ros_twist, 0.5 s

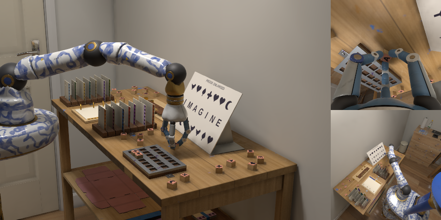R 508 -447 39, 0 0 -100, 34 -94 0, 18, tips 0 -15 144, 16 7 145, -17 8 145. Base. Camera -281 -1834 679, 45 84 -31, 88 -48 0

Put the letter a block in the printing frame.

twist: {linear: {x: -0.088, y: -0.058, z: 0.058}, angular: {x: -0.02, y: 0.01, z: -1.68}}
gripper: {position: 0.003}
thumb: {thumb_x: 0.000, thumb_y: 0.000, thumb_z: 0.000}
index: {index_x: -0.002, index_y: 0.003, index_z: -0.002}
middle: {middle_x: 0.000, middle_y: 0.000, middle_z: 0.000}
cmd_vel: {linear: {x: 0.000, y: 0.000}, angular: {z: 0.000}}
